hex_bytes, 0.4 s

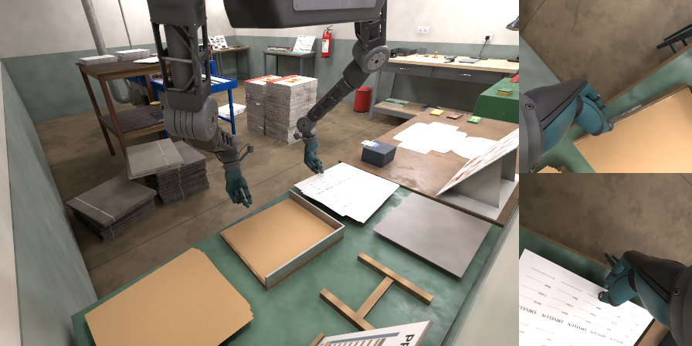R 243 608 1005, 49 56 -67, -24 82 52, 0, tips 15 36 124, 16 57 126, 6 44 75, -10 40 66. L -66 593 778, 48 56 -67, 39 -82 -41, 6, tips 15 -32 124, 16 -62 126, 6 -44 74, -10 -40 66. Base. Camera 1465, -2 51 86, 100 4 0

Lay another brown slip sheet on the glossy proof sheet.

7F57D67EA800800800FFF80284E8048137A67EE80080080080080080045574C7787F68A679CEEC800800800800800800800800800800800800800800800
